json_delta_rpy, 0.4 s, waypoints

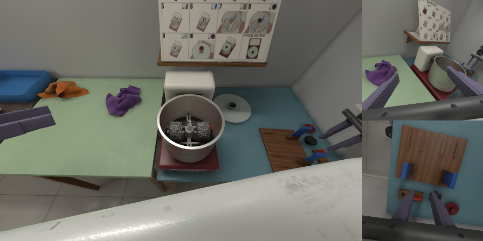R 253 -649 110, 0 1 -100, 98 -19 0, 42. L 388 276 346, 51 -79 -34, -66 -62 42, 128. Base. Camera 141 -14 593, 56 -11 -82, -19 -98 0

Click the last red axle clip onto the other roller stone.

{"right": {"position": {"x": -19.6, "y": -39.1, "z": -36.0}, "rotation": {"roll": -1.4, "pitch": 0.0, "yaw": -0.2}, "grip": 0.35}, "left": {"position": {"x": 0.4, "y": -0.5, "z": -0.8}, "rotation": {"roll": 0.1, "pitch": 0.2, "yaw": -0.3}}, "base": {"forward": -0.2, "left": 0.0, "turn_left": 0.0}}
